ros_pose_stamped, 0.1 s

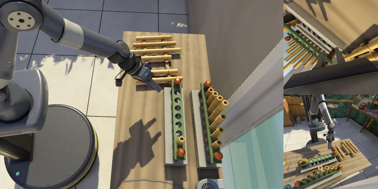R 650 -22 107, 62 -36 -70, -37 65 -67, 30. Base. Camera 508 -436 903, 9 44 -89, 99 -15 3
pose: {position: {x: 0.6502, y: -0.0224, z: 0.1071}, orientation: {x: -0.298, y: 0.872, z: -0.295, w: 0.253}}
gripper: {position: 0.0304}
base: {forward: 0.0000, left: 0.0000, turn_left: 0.000}

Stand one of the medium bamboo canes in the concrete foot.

pose: {position: {x: 0.6458, y: 0.0012, z: 0.0974}, orientation: {x: -0.240, y: 0.887, z: -0.257, w: 0.298}}
base: {forward: 0.0001, left: 0.0001, turn_left: 0.000}
